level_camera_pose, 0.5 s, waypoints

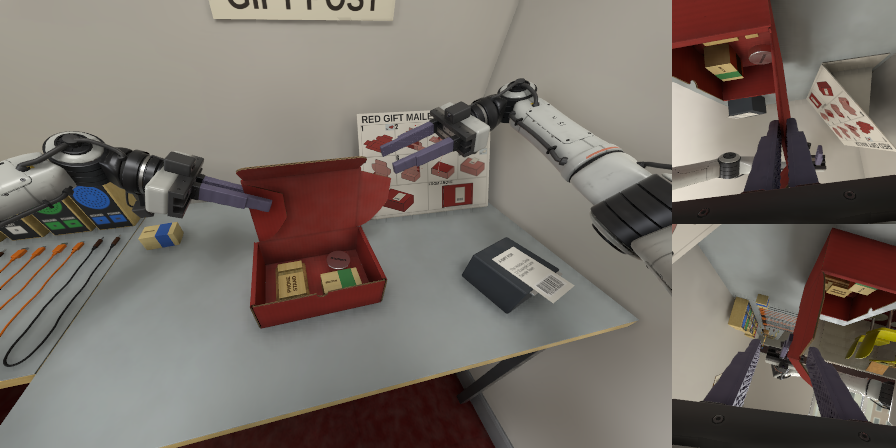R 120 199 456, -91 37 -18, 24 12 -96, 57. L -139 248 360, 89 42 19, -21 0 98, 8. Base. Head -9 40. Camera 433, 0 64 76, 100 0 0
R530550364409537482524512404057 L465562340589542519479500598008 B500500500 E500500

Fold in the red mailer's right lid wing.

R531550367411542481521501402057 L465562340589542519479500598004
